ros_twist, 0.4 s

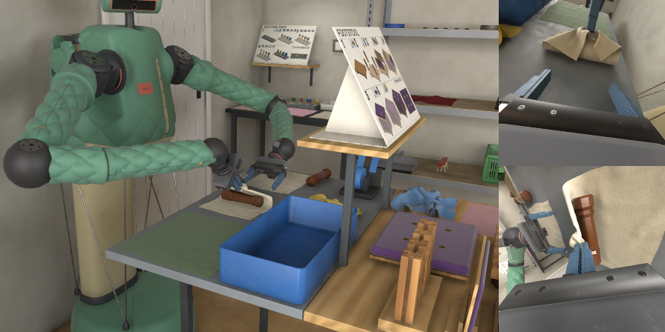R 581 -107 868, 2 70 -71, -2 -71 -70, 2. L 587 43 835, -3 -91 -41, -100 4 0, 110. Base. Camera 1310 -1423 1385, -44 85 -28, 88 47 2

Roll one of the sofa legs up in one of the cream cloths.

right_twist: {linear: {x: -0.001, y: -0.006, z: 0.007}, angular: {x: 0.00, y: 0.00, z: 0.00}}
right_gripper: {position: 0.000}
left_twist: {linear: {x: -0.004, y: -0.131, z: -0.033}, angular: {x: 0.08, y: 0.00, z: 0.00}}
left_gripper: {position: 0.110}
cmd_vel: {linear: {x: 0.000, y: 0.000}, angular: {z: 0.000}}
